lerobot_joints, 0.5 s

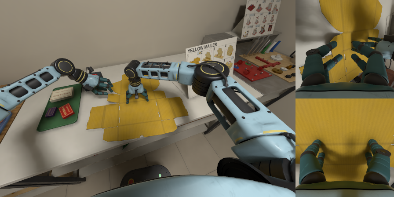R joints 90 11 -102 69 93 -78 -30, 534 -21 15, 3 0 -100, 3 100 0, 111, tips 19 -63 131, 19 64 131, -19 64 130, -19 -63 131. L joints 84 48 -86 83 111 -64 115, 569 143 90, 13 -56 -82, -12 -83 55, 35, tips 19 26 131, 19 -25 131, -19 -13 128, -19 25 131. Torso joints 607. Base. Head -10 50. Camera 127 -14 502, 63 -12 -77, -18 -98 0
{"right_j1.pos": 90.2, "right_j2.pos": 10.6, "right_j3.pos": -101.7, "right_j4.pos": 69.0, "right_j5.pos": 92.8, "right_j6.pos": -78.5, "right_j7.pos": -29.8, "right_grip.pos": 99, "right_thumb_x.pos": 18.8, "right_thumb_y.pos": -63.1, "right_thumb_z.pos": 131.3, "right_index_x.pos": 18.6, "right_index_y.pos": 63.8, "right_index_z.pos": 131.0, "right_middle_x.pos": -18.6, "right_middle_y.pos": 63.6, "right_middle_z.pos": 130.5, "right_ring_x.pos": -18.6, "right_ring_y.pos": -62.7, "right_ring_z.pos": 131.3, "left_j1.pos": 84.5, "left_j2.pos": 47.6, "left_j3.pos": -86.3, "left_j4.pos": 83.3, "left_j5.pos": 111.1, "left_j6.pos": -63.5, "left_j7.pos": 115.2, "left_grip.pos": 31, "left_thumb_x.pos": 18.6, "left_thumb_y.pos": 26.0, "left_thumb_z.pos": 130.9, "left_index_x.pos": 18.6, "left_index_y.pos": -25.3, "left_index_z.pos": 131.0, "left_middle_x.pos": -18.6, "left_middle_y.pos": -13.3, "left_middle_z.pos": 128.3, "left_ring_x.pos": -18.6, "left_ring_y.pos": 25.3, "left_ring_z.pos": 131.0, "t1.pos": 606.8, "forward.pos": 0.0, "left.pos": 0.0, "turn_left.pos": 0.0, "pan.pos": -10.4, "tilt.pos": 50.3}

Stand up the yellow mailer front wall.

{"right_j1.pos": 89.5, "right_j2.pos": 10.5, "right_j3.pos": -102.2, "right_j4.pos": 69.2, "right_j5.pos": 92.1, "right_j6.pos": -77.4, "right_j7.pos": -29.7, "right_grip.pos": 86, "right_thumb_x.pos": 18.7, "right_thumb_y.pos": -58.1, "right_thumb_z.pos": 133.0, "right_index_x.pos": 18.6, "right_index_y.pos": 62.4, "right_index_z.pos": 131.9, "right_middle_x.pos": -18.6, "right_middle_y.pos": 63.6, "right_middle_z.pos": 131.4, "right_ring_x.pos": -18.6, "right_ring_y.pos": -61.5, "right_ring_z.pos": 131.7, "left_j1.pos": 78.9, "left_j2.pos": 49.3, "left_j3.pos": -86.3, "left_j4.pos": 80.9, "left_j5.pos": 110.6, "left_j6.pos": -60.8, "left_j7.pos": 109.2, "left_grip.pos": 32, "left_thumb_x.pos": 18.6, "left_thumb_y.pos": 26.2, "left_thumb_z.pos": 130.9, "left_index_x.pos": 18.6, "left_index_y.pos": -25.8, "left_index_z.pos": 130.9, "left_middle_x.pos": -18.6, "left_middle_y.pos": -25.3, "left_middle_z.pos": 131.3, "left_ring_x.pos": -18.6, "left_ring_y.pos": 25.8, "left_ring_z.pos": 130.9, "t1.pos": 606.3, "forward.pos": 0.0, "left.pos": 0.1, "turn_left.pos": 0.0, "pan.pos": -10.4, "tilt.pos": 50.3}
